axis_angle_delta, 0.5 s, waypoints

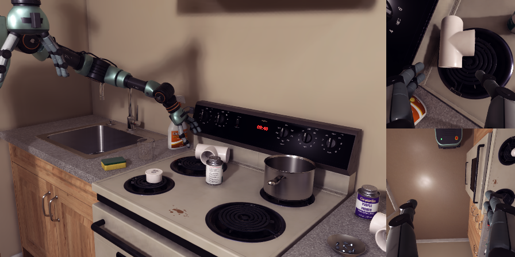R 639 3 478, 0 0 -100, 0 100 0, 126, tips 0 -75 146, 12 74 147, -12 74 147. L 440 771 119, 31 43 -85, 35 -88 -32, 99, tips 0 58 146, 12 -58 147, -12 -58 147. Camera 1486 -382 584, -65 72 -26, 74 67 1

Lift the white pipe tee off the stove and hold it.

right position: 0.0 -0.1 0.0; rotation: 0.72 -0.69 -0.10 0.1
left position: 0.8 2.1 -3.5; rotation: 0.56 -0.83 0.06 0.7; gripper: 8.3; thumb: 0.0 -1.0 0.0; index: 0.0 1.1 0.0; middle: 0.0 1.1 0.0
